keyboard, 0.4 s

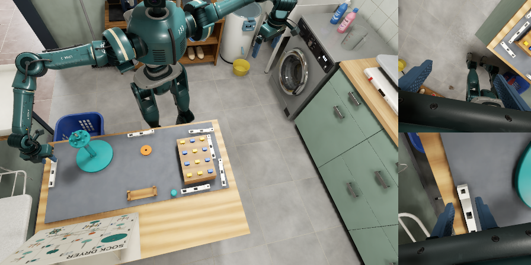R -650 1007 378, 0 100 -1, 98 0 21, 38. L 331 608 766, 0 100 0, -81 0 -59, 110. Base. Camera 1070, 6 87 49, 100 -7 0

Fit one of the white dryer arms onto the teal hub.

R> f31 w3 e1
